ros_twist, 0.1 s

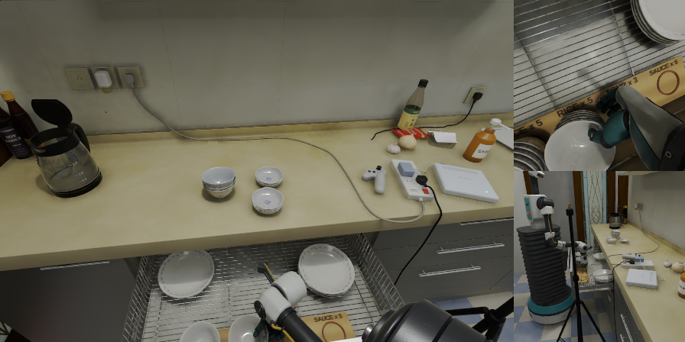R 292 -263 637, 3 71 -71, 3 -71 -71, 38, tips 15 20 124, 22 74 125, 4 73 125, -12 73 121, -28 76 109. Base. Head -38 37. Camera 69 -57 1487, 62 -49 -62, -61 -79 1

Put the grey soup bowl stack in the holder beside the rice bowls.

twist: {linear: {x: 0.001, y: -0.004, z: -0.001}, angular: {x: 0.00, y: 0.00, z: 0.00}}
gripper: {position: 0.039}
thumb: {thumb_x: 0.001, thumb_y: -0.010, thumb_z: 0.000}
index: {index_x: 0.000, index_y: 0.000, index_z: 0.000}
middle: {middle_x: 0.000, middle_y: 0.010, middle_z: 0.000}
ring: {ring_x: 0.000, ring_y: 0.015, ring_z: 0.000}
little: {little_x: 0.000, little_y: 0.010, little_z: 0.000}
cmd_vel: {linear: {x: 0.000, y: 0.000}, angular: {z: 0.00}}
head: {pan: 0.00, tilt: 0.00}
